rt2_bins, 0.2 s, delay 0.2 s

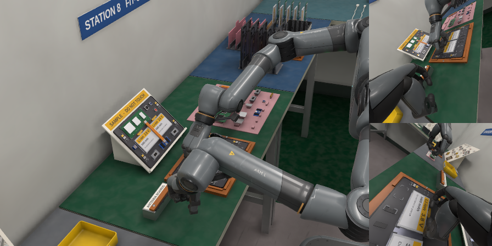R 553 178 15, 1 -1 -100, 30 95 -1, 13, tips 17 26 108, 26 66 109, 6 45 64, -14 43 56. L 499 427 78, 0 -1 -100, -70 71 -1, 9, tips 17 -28 107, 26 -64 109, 6 -44 74, -13 -40 66. Base. Camera 184 1219 869, 31 -79 -53, -94 -34 -5

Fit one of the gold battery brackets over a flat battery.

0 128 128 128 127 128 128 255 128 128 128 128 128 128 128 128 128 128 128 128 128 128 128 128 128 128 229 128 128 128 128 128 128 128 128 128 128 128 128 128 128 128
